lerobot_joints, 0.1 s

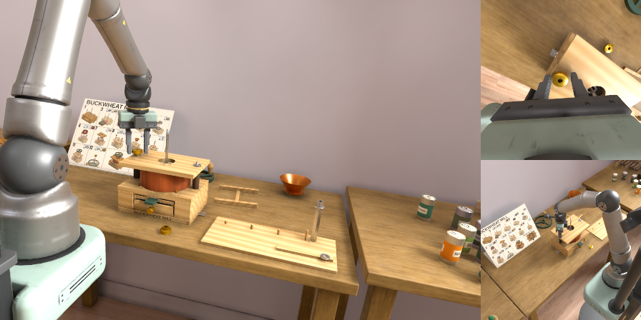R joints -7 18 -5 115 2 47 145, 481 20 179, 0 0 -100, 59 -80 1, 39. Torso joints 517. Base. Camera -475 -470 499, 94 16 -30, 20 -98 10
{"j1.pos": -6.7, "j2.pos": 17.5, "j3.pos": -4.5, "j4.pos": 115.2, "j5.pos": 1.6, "j6.pos": 47.1, "j7.pos": 144.9, "grip.pos": 35, "t1.pos": 517.0, "forward.pos": 0.0, "left.pos": 0.0, "turn_left.pos": 0.0}

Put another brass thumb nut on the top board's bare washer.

{"j1.pos": -6.7, "j2.pos": 17.1, "j3.pos": -4.6, "j4.pos": 115.0, "j5.pos": 1.5, "j6.pos": 47.7, "j7.pos": 144.9, "grip.pos": 41, "t1.pos": 517.1, "forward.pos": 0.0, "left.pos": 0.0, "turn_left.pos": 0.0}
